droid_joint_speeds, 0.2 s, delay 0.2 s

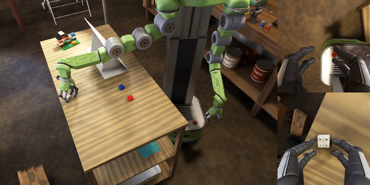R joints 72 66 5 17 151 97 -66, 286 -828 820, 5 -12 -99, -81 57 -11, 45, tips 19 -30 146, 18 30 146, -18 29 146, -18 -30 146. L joints 3 -20 1 79 160 71 -113, 249 206 442, 0 0 -100, 0 -100 0, 49, tips 18 33 146, 18 -33 146, -18 -33 146, -18 33 146. Torso joints 618. Base. Camera 1251 -403 1865, -68 2 -73, 5 100 -2

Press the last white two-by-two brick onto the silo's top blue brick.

[0.00, 0.00, -0.01, 0.00, 0.00, 0.00, 0.00, 0.69, 0.000, 0.026, 0.000, 0.000, -0.024, 0.000, 0.000, -0.027, 0.000, 0.000, 0.022, 0.000, 0.00, 0.00, 0.00, 0.00, 0.00, 0.00, 0.00, 0.61, 0.000, 0.000, 0.000, 0.000, 0.000, 0.000, 0.000, 0.000, 0.000, 0.000, 0.000, 0.000, 0.000, 0.000, 0.000, 0.00]
